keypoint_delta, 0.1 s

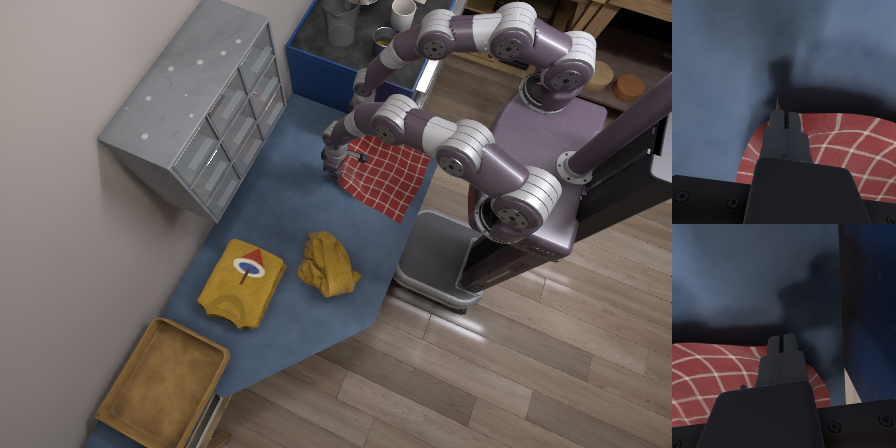R 87 1139 769, -1 100 0, 42 0 91, 2. L 1 1140 585, 0 100 0, 41 0 91, 2. Base. Camera 1957, 0 94 33, 100 0 0

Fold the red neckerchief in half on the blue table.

R512479494502500503499500495 L511479494499500496503500504 B500500500
